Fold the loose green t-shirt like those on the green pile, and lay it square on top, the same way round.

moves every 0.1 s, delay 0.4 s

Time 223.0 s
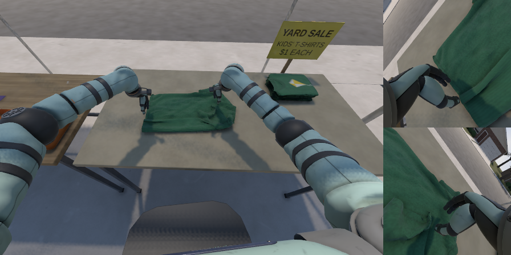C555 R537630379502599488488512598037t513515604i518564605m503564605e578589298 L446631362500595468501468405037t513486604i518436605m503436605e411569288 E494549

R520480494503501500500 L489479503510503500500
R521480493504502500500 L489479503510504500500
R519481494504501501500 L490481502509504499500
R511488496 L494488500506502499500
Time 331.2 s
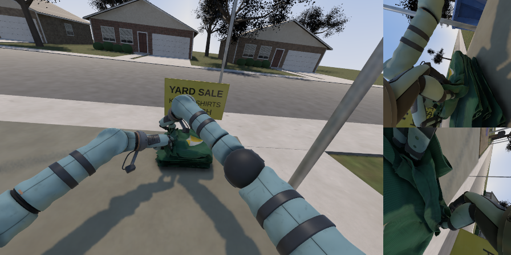C530 R485592391520578559402520507003t512525606i517540605m507542607e539563305 L489592357531574560413548485003t510473605i518458605m502456607e423579264 E481513

hold
hold
R502498497 L501498499
R503498496
hold
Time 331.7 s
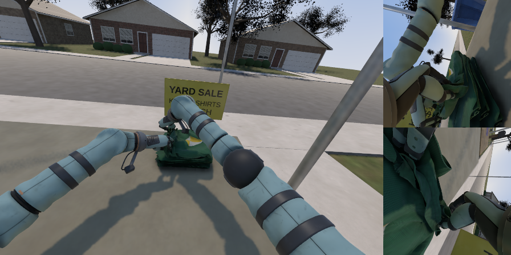C530 R485593391520578559402520507003t512525606i517540605m507542607e539563305 L488593357531574559413548485003t510473605i518458605m502456607e423579264 E481513

hold
hold
R499499497 L499499499
R499501497501500500500 L498500499
R499502497 L497502499499501500500
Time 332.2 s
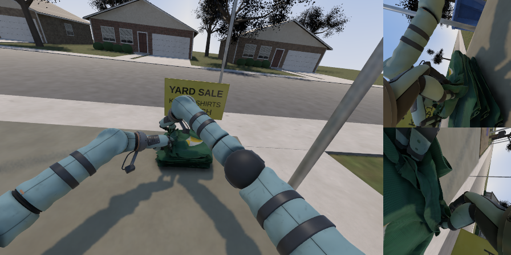C530 R486593391520578559402520507003t512525606i517540605m507542607e540563305 L489593357531574559413548485003t510473605i518458605m502456607e424579264 E481513

R499502497 L497503499498501500500
R498502497501499500500 L497503499i496527484
R498503497 L497502499499501499500
R499502497501500500500 L497502499
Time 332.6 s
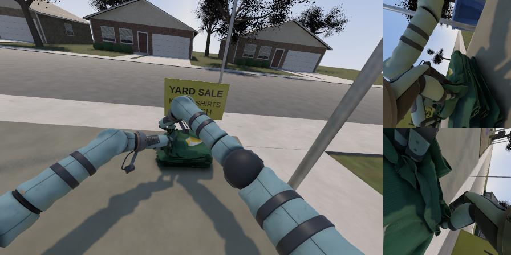C530 R485593391520578559402520507003t512525606i517540605m507542607e539563305 L488593357531574559413548485003t510473605i518458605m502456607e424580264 E481513

R499501497 L497501499499500500500
hold
hold
hold
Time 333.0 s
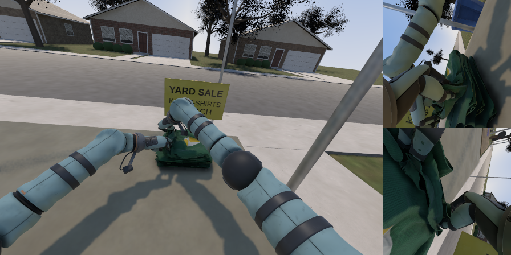C530 R484595391520577560402520507003t512525606i517540605m507542607e538564305 L487595358532576557414548485003t510473605i518458605m502456606e425580264 E481513

R500498497500500501500 L499498498500500503500t508458477
R498498497500500503500t502518494i500495497m496496496 L498499498500500505500t506466484i497518490m502509494
R498497496501500504500t501501498i501512501m496510499 L497498498500500505500t503491496i500496499m501491499
R499498496501500504500t501486499i501526501m498525499 L497498497499500506500t502514499i500476500m501477499
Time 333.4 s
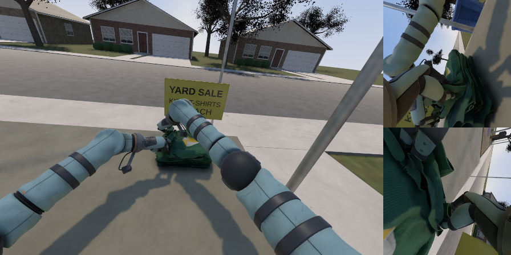C530 R483596392520577561402520507003t512525606i517540605m507542607e537564305 L486596358533576556414548485003t510473605i518458605m502456606e425580264 E481513

R498498497500500504500t501481499i500525500m499524499 L497498497499500506500t502521499i500475500
R497497497500500504500t501480499i499522499m500518498 L497497498500500506500t502525500i498474498m500481499
R497497497500500504500t500490500i499511499m500510499 L497498498500500506500t501514500i499487499
R498497497500500504500t500497500i500504500 L497498498499500506500t500504500i499496500
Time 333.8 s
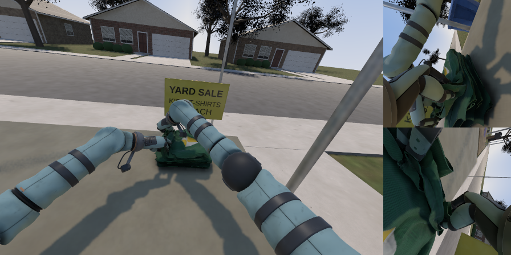C530 R482596392517577561401516507008t512526605i518546606m504547606e538565305 L485596358527578556411542485006t511472605i519454606m503451606e424579264 E481513

R498497496501500504500m500502500 L497497498499499506500m500499500
R499497497501500503500 L498497497500499505500
R499497497500500504500 L498497497500500505500t500499500
R497497497500500504500 L497496498500500506500
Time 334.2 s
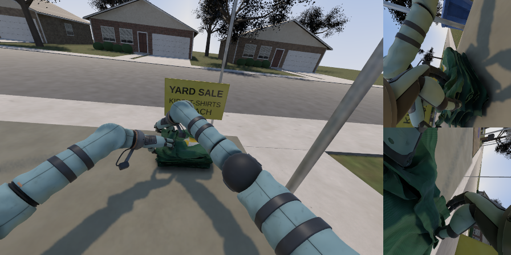C530 R481595392512578561401510507051t513507604i517571605m504570605e539566305 L483596357520581555407533484053t513494604i517428605m503430605e424575265 E481513

R498497497500500504500 L497497498500500506500
R498496497500500504500 L497497497499500506500
R498496497501500504500 L497496498499500506500
R498497497501500503500 L497497498500500505500
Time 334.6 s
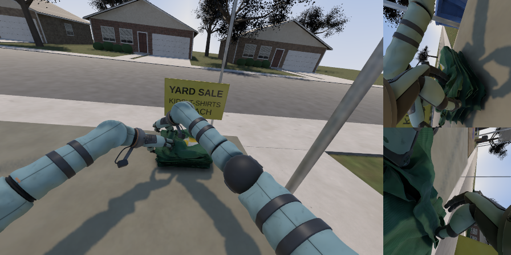C530 R479595392507579561400504507050t512507604i518571606m504571605e540567305 L482596357513583555405525484051t513493604i517429606m503429605e423572265 E481513

R498497497500500502500 L497498497500500503500
R497497497 L497497497
hold
R500498496
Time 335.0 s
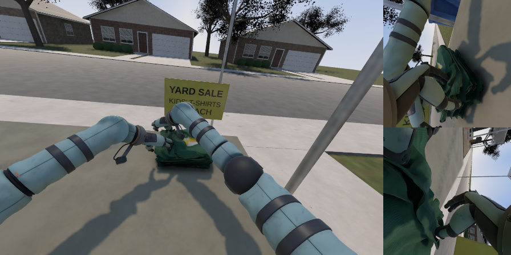C530 R477594392503579562400498507050t512507604i518571606m503571605e540568305 L480595357505584554403517483051t513492604i517429606m503429605e423569266 E481513

R501497496
L500497498
hold
hold
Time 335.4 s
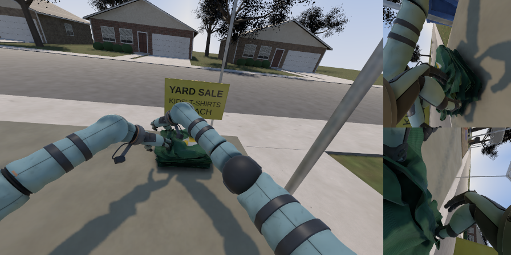C530 R476594392502579561400497507050t512507604i518571606m503571605e539567305 L479595357504584554403515483051t513492604i517429606m503429605e423568266 E481513

R501498497
hold
hold
R501495496 L500496498
R501493496500500501500 L500493498499500501500
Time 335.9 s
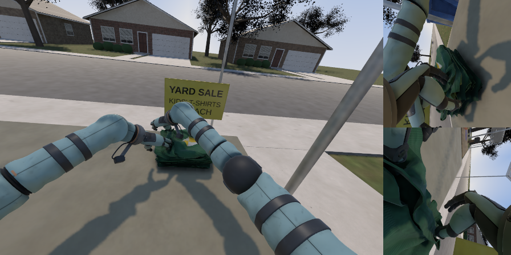C530 R476594392502579561400497507050t512507604i518571606m503571605e539567305 L479594357504584554403515483051t513492604i517429606m503429605e423568266 E481513

R501491496500500502500 L500490498
R501489496 L500489498499500502500
R501487496501500502500 L499487498498500502500
R502486496501500503500 L500486497498500502500e505487503
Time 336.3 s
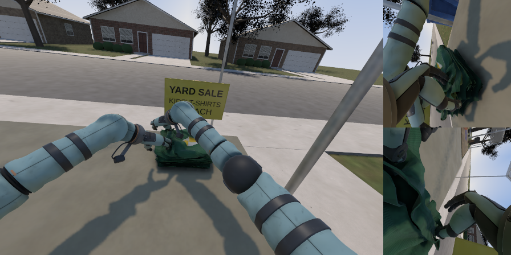C530 R476593392502579561400497507050t512507604i518571606m503571605e539567305 L479594356503584554402515483051t513492604i517429606m503429605e423568266 E481513

R503486496500500503500 L500486497498500502500
R504486496499500502500 L499484497498499502500
R505485496499500502500 L500484497498499502500
R506485495499500503500 L500485496497499501500
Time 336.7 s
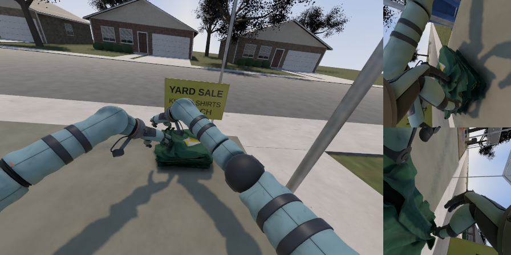C530 R476588391499579562400494507050t512507604i518571606m503571605e541567305 L479589356501586551402512483051t513492604i517429606m503429605e424564267 E481513

R507486495499500503500 L500485496497498501500
R507488496499499502500 L499486497498498501500
R506488496499499502500 L499487497498499501500
R505489495499500502500 L500489497498499501500
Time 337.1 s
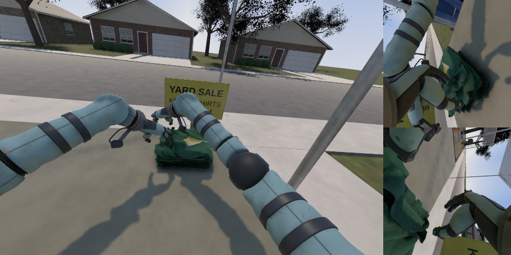C530 R478583391497579561401490507050t512507604i518571606m503571605e543566306 L479583355498587548402508482051t513492604i517429606m503429605e425558267 E481513

R505491496 L500490497499499501500
R505493497500500501500 L500492498499499501500
R502495497500500501500 L499495498
hold
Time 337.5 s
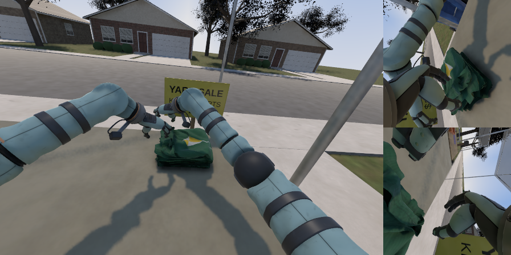C530 R480578390493580559401487507050t512507604i518571606m503571605e546565307 L478578355496589545402506479051t513492604i517429606m503429605e426554268 E481513

hold
hold
hold
hold
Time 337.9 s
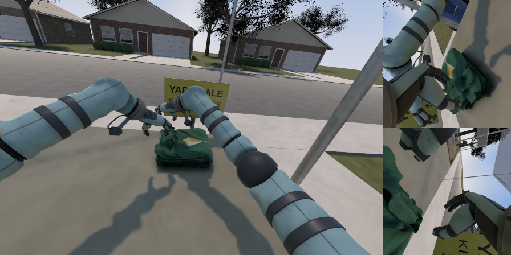C530 R481576389492580559401485507050t512507604i518571606m503571605e548565307 L478576354495590543403505478051t513492604i517429606m503429605e427551268 E481513

hold
R500498498
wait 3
R502499498500499500500t500506500i500495500m500495500 L502499499t500494500i500504499m500505500
R504499498500498500500t500512500i500489500m500489500 L505500500501501500500t500488500i500510499m500511500
R505500498500497499500t500504500i500498500m500499500 L506501501502501500500i500511500m500511500
R505501497500497499500t501516497i500490498m500495499 L507501502502501500500t500491499i500505500m500502500
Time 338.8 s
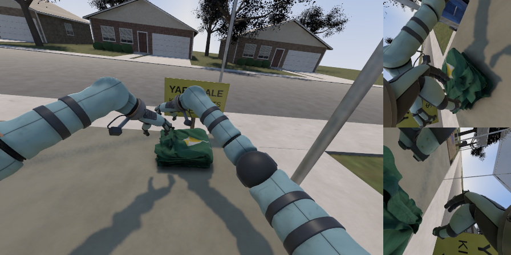C530 R481576389492580559401485507050t512507604i518571606m503571605e548565307 L478576354495590544403505478051t513492604i517429606m503429605e427551268 E481513

R505501497500497499500t500502500i500496500m500497500 L507501503502501500500t500501500m500501500
R506501497500496499500t500503500i500495500 L508502503502501499500t500499500i500502500m500501500
R507502497499495499500m500496500 L509503503503502499500t501487497i500511498m500507499
R507503497499495499500t501512497i500492498m500497499 L509503503503502500500t500499500i500501500m500502500
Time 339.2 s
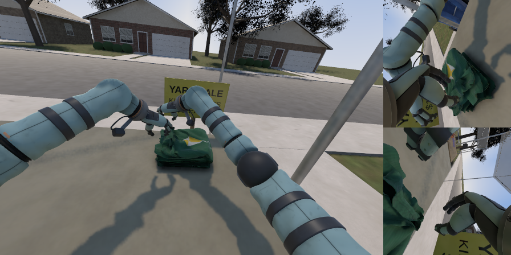C530 R483576389491581558401486504037t512515605i518564606m503565605e548565307 L480577356495589545402505479031t513483604i517438605m503439605e428552268 E481513

R506503497500495499500t500501500i500499500m500498500 L509504503503501500500t500493498i500504499m500503499
R507504497500495499500t501507499i500495499m500497500 L509505503503502500500t499505501i500496501m500499500
R507505497500495499500t499494502i500504501m500500501 L508506502503502500500
R505506497500495499500 L507507501503502500500
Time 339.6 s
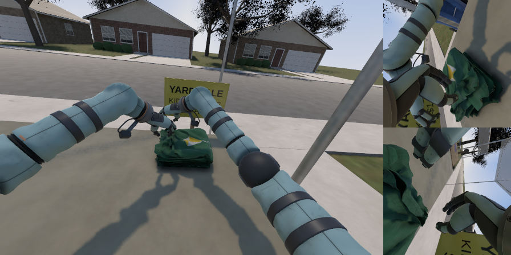C530 R485578389488581557401487497027t513519604i518559605m504560605e550565307 L484578358497588548402507482020t513476603i517444604m503442605e432553269 E481513

R504507497499496499500 L505507501503501500500m500499501
R504508497499497499500t500498500 L505508501
R503508497500499499500 L504509500
R502508498 L502509499
